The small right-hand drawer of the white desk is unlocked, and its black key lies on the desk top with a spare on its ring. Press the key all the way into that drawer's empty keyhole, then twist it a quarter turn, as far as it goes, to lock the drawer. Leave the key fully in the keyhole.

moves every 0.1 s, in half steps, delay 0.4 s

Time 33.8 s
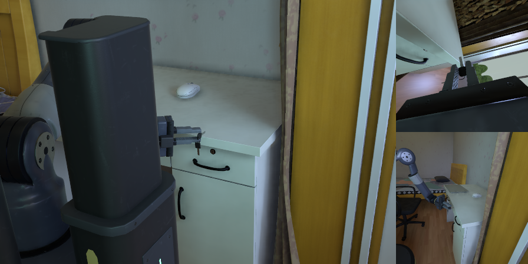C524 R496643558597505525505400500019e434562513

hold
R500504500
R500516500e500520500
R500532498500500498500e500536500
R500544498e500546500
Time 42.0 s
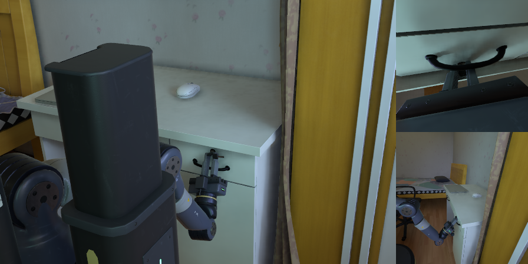C524 R504665570516431570417529547019e470632496

R500500498498500502500
R500500500490504513500
R500502498487506525500
R497504494489504523500
R494510487492504515500
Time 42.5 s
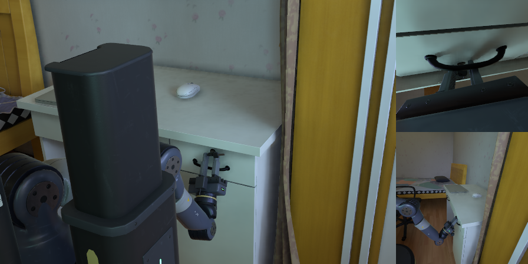C524 R504665570516431571416529547029e470631496

R489516478495502511500
R484520468496502516500
R481520459496502516500
R478520453496502514500
R474518446497500512500
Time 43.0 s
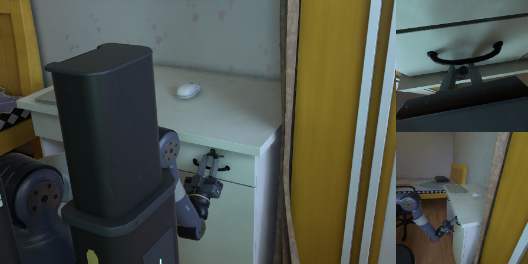C524 R503667567530442576414518548029e469622499

R473514444499500508500
R478510453499502506500
R482506466500500504500
R490502481500500502500
R497500494
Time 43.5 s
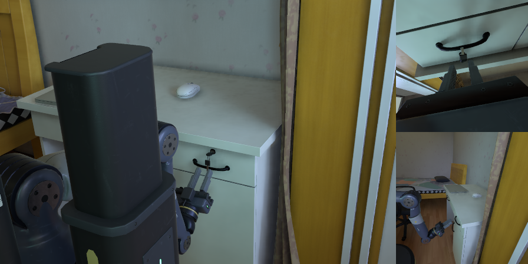C524 R497673554538449577413509548029e469619500

hold
hold
hold
hold
hold
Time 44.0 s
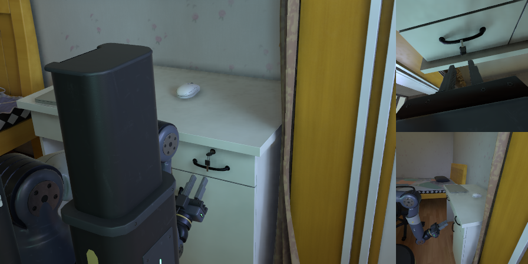C524 R495674550540451578413507549029e469619500

R498500500
hold
hold
hold
hold
